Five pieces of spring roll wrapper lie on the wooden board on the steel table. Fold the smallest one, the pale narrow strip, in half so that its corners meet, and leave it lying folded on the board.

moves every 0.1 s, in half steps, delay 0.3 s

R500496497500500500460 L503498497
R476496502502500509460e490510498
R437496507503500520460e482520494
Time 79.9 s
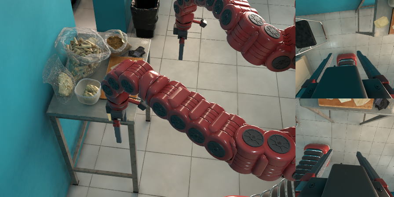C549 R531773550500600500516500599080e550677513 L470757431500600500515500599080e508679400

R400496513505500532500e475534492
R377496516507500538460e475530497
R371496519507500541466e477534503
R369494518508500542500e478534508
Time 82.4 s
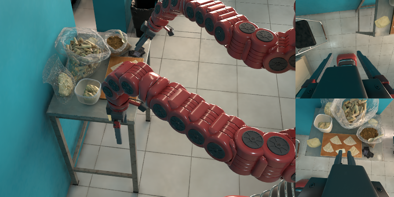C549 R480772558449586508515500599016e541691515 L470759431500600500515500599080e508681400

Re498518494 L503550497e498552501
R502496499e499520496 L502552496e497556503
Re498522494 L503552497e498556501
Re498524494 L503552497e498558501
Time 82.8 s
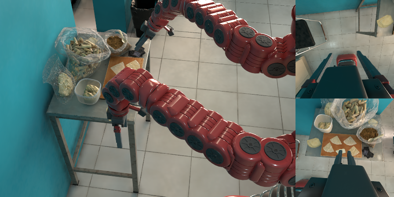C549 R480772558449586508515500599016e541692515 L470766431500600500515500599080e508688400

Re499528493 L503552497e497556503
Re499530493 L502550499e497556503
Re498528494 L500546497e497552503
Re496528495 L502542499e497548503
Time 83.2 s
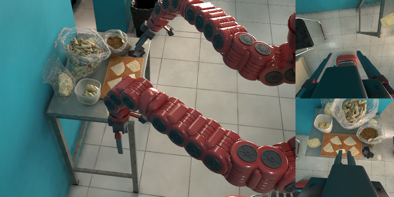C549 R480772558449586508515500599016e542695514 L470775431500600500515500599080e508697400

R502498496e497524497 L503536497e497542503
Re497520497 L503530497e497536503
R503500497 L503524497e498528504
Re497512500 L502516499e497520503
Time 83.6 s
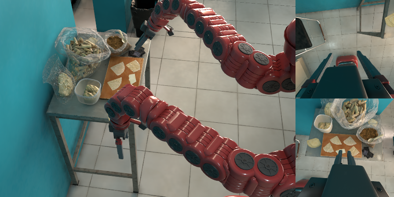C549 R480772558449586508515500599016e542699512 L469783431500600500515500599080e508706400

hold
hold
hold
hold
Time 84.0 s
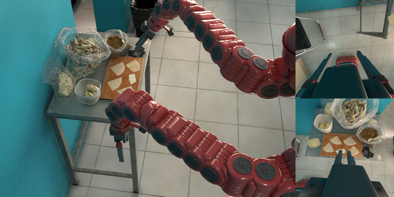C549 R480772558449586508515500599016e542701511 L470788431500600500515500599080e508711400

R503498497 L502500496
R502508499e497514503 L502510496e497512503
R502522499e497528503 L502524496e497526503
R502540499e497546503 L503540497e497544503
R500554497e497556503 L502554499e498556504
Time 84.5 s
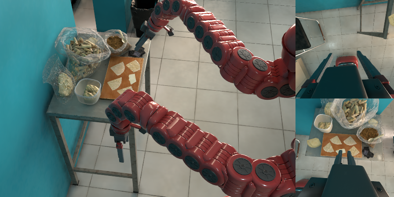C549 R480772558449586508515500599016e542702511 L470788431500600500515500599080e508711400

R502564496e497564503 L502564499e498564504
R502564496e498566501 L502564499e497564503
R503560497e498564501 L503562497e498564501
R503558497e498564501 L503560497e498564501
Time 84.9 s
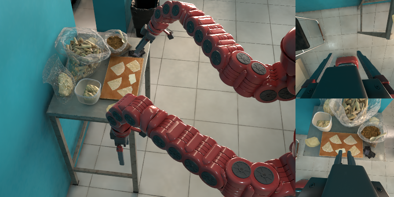C549 R480778558449586508515500599016e542708512 L470794431500600500515500599080e508717400

R503558497e497564503 L502558496e498564501
R502556499e497562503 L502558499e497562503
R502556499e497562503 L502556499e497560503
R502554499e498560501 L503556497e497560503
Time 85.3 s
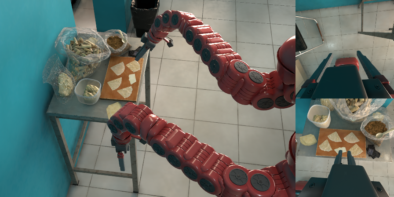C549 R480789558449586508515500599016e542718512 L470805431500600500515500599080e508727400

R503552497e497560500 L502552496e498558501
R502542496e497554500 L502544496e498552501
R500528497e497540500 L502528499e496538501
Re496526501
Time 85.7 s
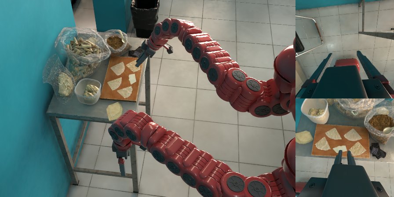C549 R480799558449586508515500599016e542728512 L470815431500600500515500599080e508737400

L502502499
hold
hold
R491516502e490522510
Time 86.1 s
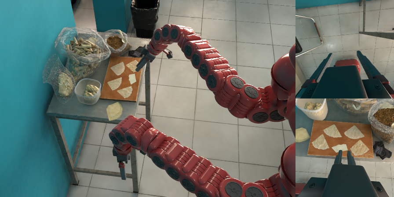C549 R480805558449586508515500599016e542735511 L470821431500600500515500599080e508744400

R479536506501498502500e485546517
R469552509e481570521 Le497506503
R466554509e482576522 Le498504504
R477546503
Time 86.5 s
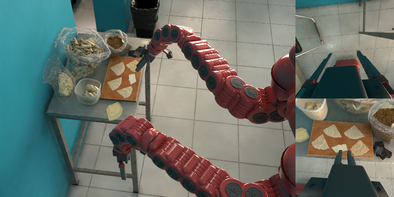C549 R480806558449586508515500599016e541736512 L470821431500600500515500599080e508744400

R487530500
R495518497
R500510497
hold
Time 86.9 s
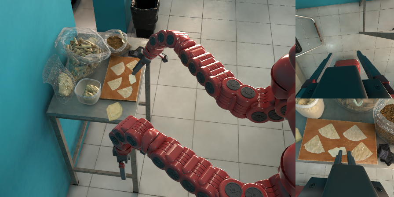C549 R475814560449586507514500599016e539746515 L469821431500600500515500599080e508744400

hold
hold
R503502497499500498497
R503502497499500498508
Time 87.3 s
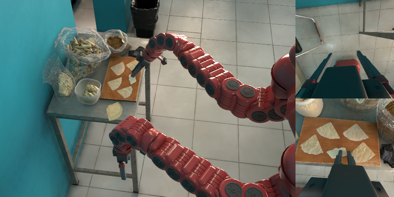C549 R474817560449585508514500599016e539749515 L469821431500600500515500599080e508745400

hold
R503502497500500500497
hold
hold
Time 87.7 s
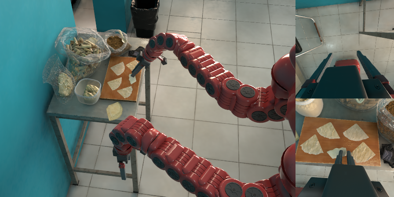C549 R474817560449585507514500599014e539749515 L470821431500600500515500599080e508745400

R502502496500500500508
R502502499502500499497
hold
hold
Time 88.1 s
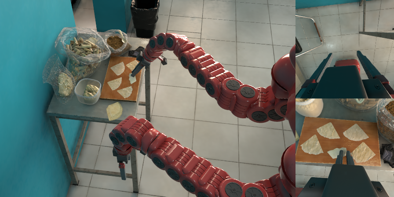C549 R474817560448585507514500599010e539749515 L470821431500600500515500599080e508745400

R503502497499500498497
hold
hold
hold
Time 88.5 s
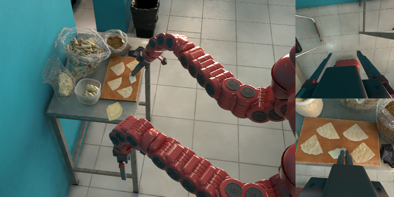C549 R474817560448585508514500599002e539749515 L470821431500600500515500599080e508745400

R503498497
R503496497500500500510
R503496497500500500506
hold
hold
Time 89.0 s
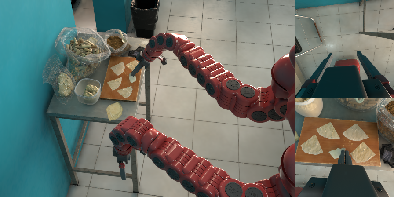C549 R474817560448585507514500599002e539749515 L470821431500600500515500599080e508745400

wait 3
R500490497
R500484497500498500509
R500478497501494504500
R497478500502486509500
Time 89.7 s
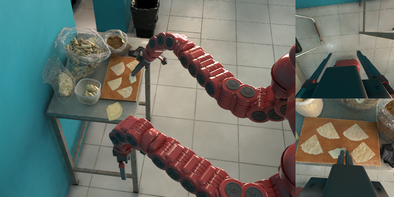C549 R474817560449585507514500599005e539748515 L470821431500600500515500599080e508745400

R490482500501476514500
R485486504501470517500
R487492500501474514500
hold
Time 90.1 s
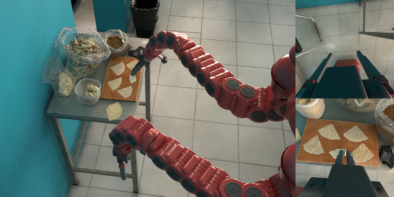C549 R474815560447585506511500599014e539748516 L470821431500600500515500599080e508745400

hold
R500494497500498503500
hold
hold
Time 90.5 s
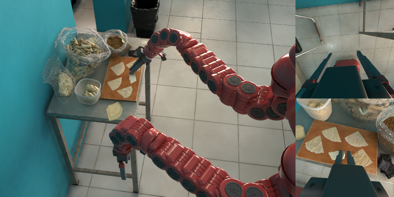C549 R472814561441581499498500600014e542751522 L470821431500600500515500599080e508745400

hold
R503506497500504500500
R503514497500508500500
R503518495
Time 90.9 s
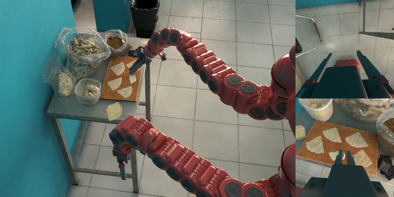C549 R471813560440580498496500600014e543751522 L470821431500600500515500599080e508745400

R502514496
hold
hold
hold
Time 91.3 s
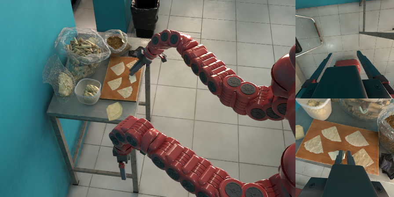C549 R472816560440580499499500600014e543752521 L470821431500600500515500599080e508745400

R502496499500502500497
R500496497500500500496
hold
R503496497501500502497
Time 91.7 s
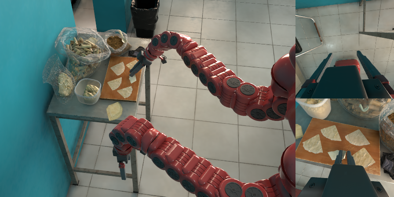C549 R472817560440580500500500600014e543753521 L470821431500600500515500599080e508745400

hold
R502496496500500500497
hold
R500496497500500500500
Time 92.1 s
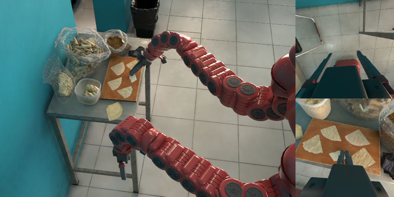C549 R471817560440580500500500600004e543753521 L470821431500600500515500599080e508745400

hold
hold
R503496497500500500508
hold
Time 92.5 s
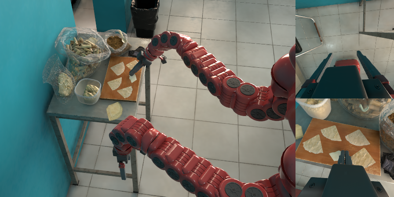C549 R471817560440580500500500600001e543753521 L470821431500600500515500599080e508745400

hold
hold
hold
R502496499
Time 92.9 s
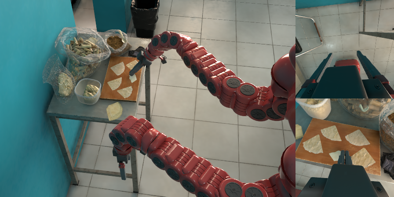C549 R472817560440580500500501600002e543753521 L470821431500600500515500599080e508745400

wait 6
R503494495
hold
R503494495
hold
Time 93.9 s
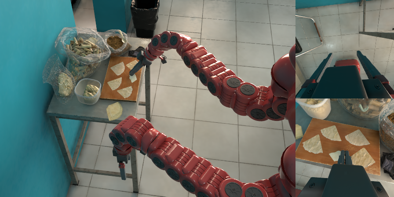C549 R472817560440580500500501600002e543753521 L470821431500600500515500599080e508745400

hold
R501486494514500504500
R502476493527498509500
R502468490541496513500
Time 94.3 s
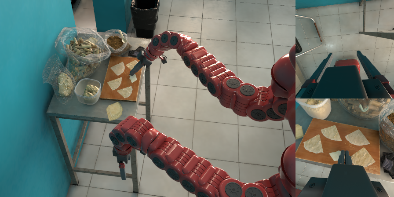C549 R472816560440580500500501600002e543753520 L470821431500600500515500599080e508745400

R507464489546492512500
R505462491544492513500e534554434 L502498499
R505464496539492510500e547564470
R502470493532492508500e556568493
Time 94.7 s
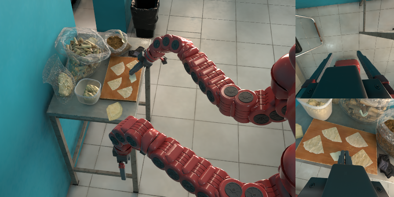C549 R472814559437577508500489599002e543757512 L469821431500600500515500599080e508745400

R503478488531492506500e564572513 L502498499
R502484480536490507500e568570515
R505486481541490506500e571568515
R505490478543488506500e566564511 L503496497
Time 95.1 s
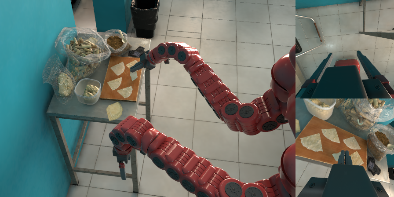C549 R473808559432570523497466594002e551766505 L470822431500600500515500599080e508745400

R504492479545488508500e557556503
R503496482542490507500e547554498
R505504483533492507500e533548497
R504512489522492505500e523542497 L502498499e497502503
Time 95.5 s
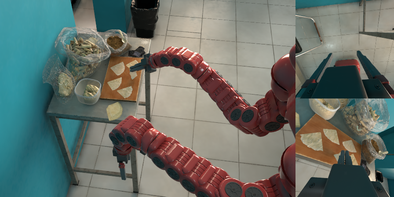C549 R473805556429562534493446584002e562777507 L470822431500600500515500599080e508745400

R504524492510492502500e512528498 Le498500501
R503534497503494500500
R502530499500496500500
R502520499
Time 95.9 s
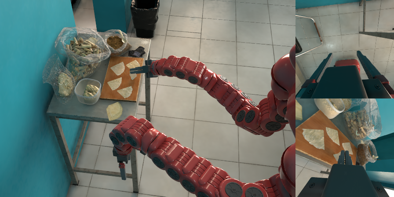C549 R473806553425552541491430571002e569784507 L470821431500600500515500599080e508745400

hold
R503500497
Re494516499
hold
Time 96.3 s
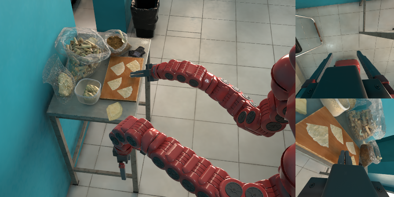C549 R473812553424551540489430570002e570788506 L470822431500600500515500599080e508744400

hold
hold
hold
hold
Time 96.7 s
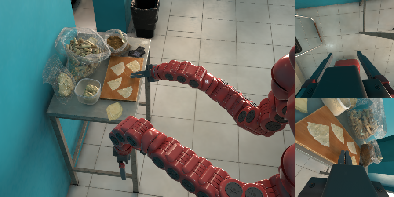C549 R473812553424551540489430570002e570790507 L470821431500600500515500599080e508744400

hold
hold
R500496500
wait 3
R501492504
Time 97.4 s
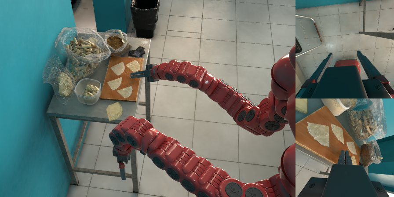C549 R473812553424551539489430570002e570790507 L470821431500600500515500599080e508744400

R500488510
R500486516
R501490517501502502500
R499494518
R499498518
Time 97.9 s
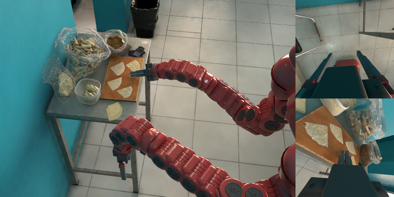C549 R473811555424551539489430570002e569789507 L470821431500600500515500599080e508744400

R500500516
R500500513
R501500507
hold
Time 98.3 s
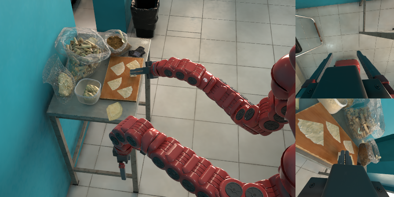C549 R472811558424551540490429570002e568789508 L470821431500600500515500599080e508744400

hold
hold
R502492499486502498500
R500488500471504495500
R501482502459504494500
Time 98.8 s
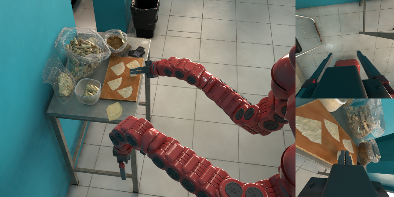C549 R472811559424550540490429570002e567789508 L470821431500600500515500599080e508744400

R503484500455504492500
R503482500455504495500
R502484499455506495500
R500486500455506495500
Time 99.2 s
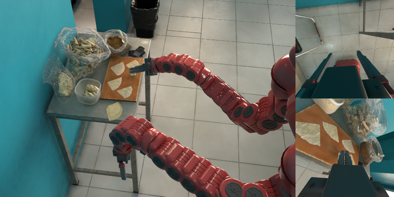C549 R472810560425556535490439578002e564786510 L470821431500600500515500599080e508744400

R500490497457506494500
R499492496468504495500
hold
hold
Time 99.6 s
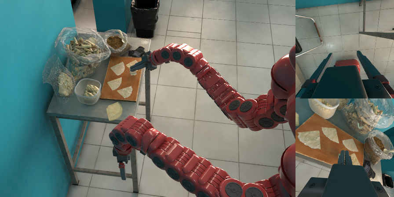C549 R473809560427565523491458590002e558777514 L470821431500600500515500599080e508744400

hold
hold
hold
hold
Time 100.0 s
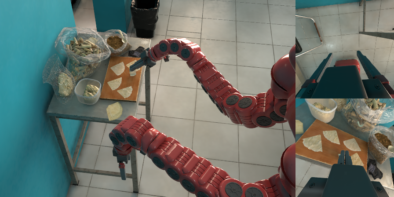C549 R472808560429569513493474596002e554772516 L470821431500600500515500599080e508744400

hold
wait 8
R505492483
R507490467
R510492451
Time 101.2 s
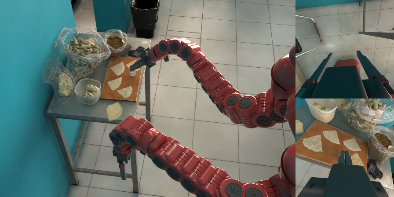C549 R472808560429569513493474596002e554771516 L470821431500600500515500599080e508744400

R510500448
R506504462506498501500
R505510481513500500500
R498510501524502501500
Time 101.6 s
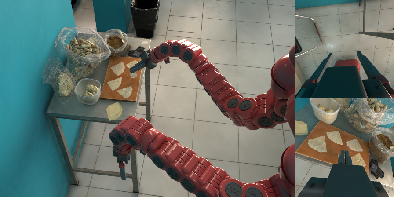C549 R473807555429569514493474596002e557773514 L470821431500600500515500599080e508744400

R495510517532504502500
R494512528540504502500
R495508532540504502500
R498502522530504502500
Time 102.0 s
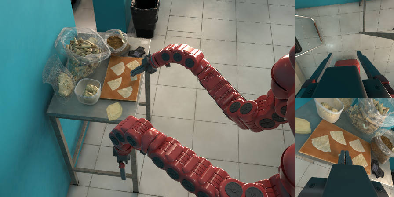C549 R473809553429568519493466594002e560777512 L470821431500600500515500599080e508744400

hold
hold
R500496500503500500500
hold
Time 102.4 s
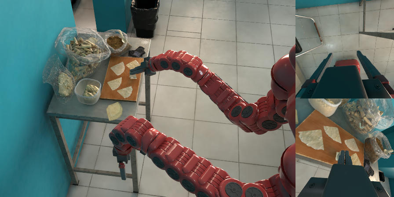C549 R472811557430563533495450586002e561782509 L470821431500600500515500599080e508744400

hold
hold
R501500507494502499490
R500506513488506497500
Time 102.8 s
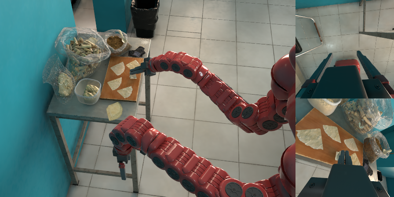C549 R472811558430562535496447585002e561783508 L470821431500600500515500599080e508744400

R498512517475508494500
R500516516465510492500
R499512511460510491500
R501512504458508490500
R500502500469504494500
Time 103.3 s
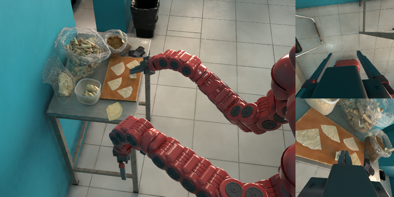C549 R472812559431565533497453588001e558781509 L470821431500600500515500599080e508744400

R501498494483502495513
R501498494493500498500
hold
R502496499
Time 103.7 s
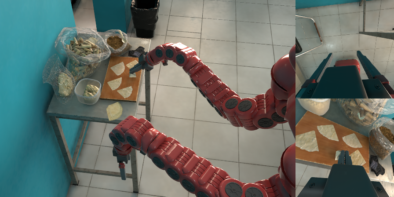C549 R472814562435574520500473596001e550772512 L470821431500600500515500599080e508744400

hold
hold
R508496501494500499500
R517494502486500498500
